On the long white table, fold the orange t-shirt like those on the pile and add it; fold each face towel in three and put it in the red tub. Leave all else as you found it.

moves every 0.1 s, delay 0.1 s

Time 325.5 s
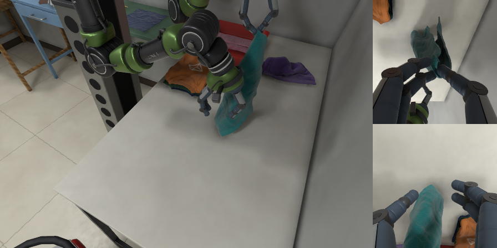C549 R525610363500600500404500528052t500465645i512534646m488534647e439592405 L550569406515598491593483468003t500512645i512487647m488497646e498580469

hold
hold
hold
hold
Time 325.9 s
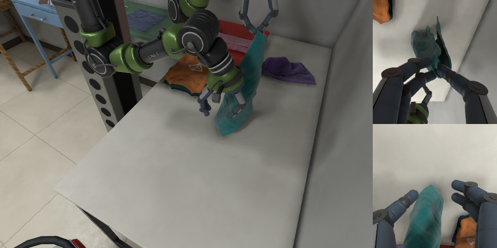C549 R525610363500600500404500528052t500465645i512534646m488534647e439592405 L550569406515598491593483468003t500512645i512487647m488497646e498580469

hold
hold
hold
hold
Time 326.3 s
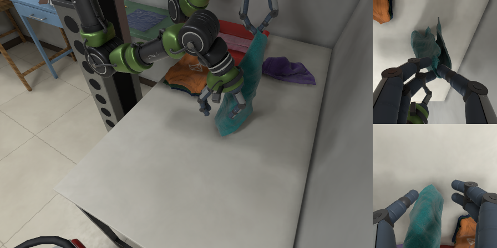C549 R525610363500600500404500528052t500465645i512534646m488534647e439592405 L550569406515598491593483468003t500512645i512487647m488497646e498580469

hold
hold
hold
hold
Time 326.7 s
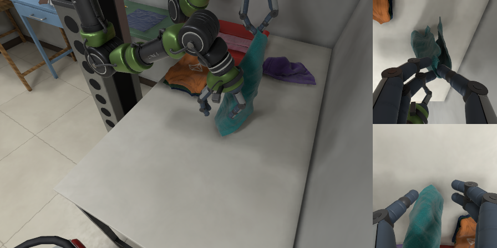C549 R525610363500600500404500528052t500465645i512534646m488534647e439592405 L550569406515598491593483468003t500512645i512487647m488497646e498580469

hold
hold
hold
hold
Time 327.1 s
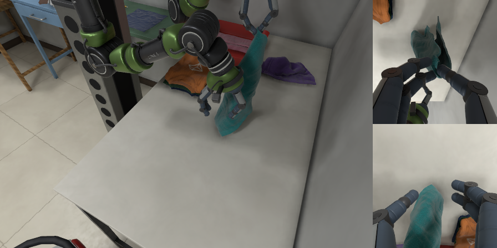C549 R525610363500600500404500528052t500465645i512534646m488534647e439592405 L550569406515598491593483468003t500512645i512487647m488497646e498580469

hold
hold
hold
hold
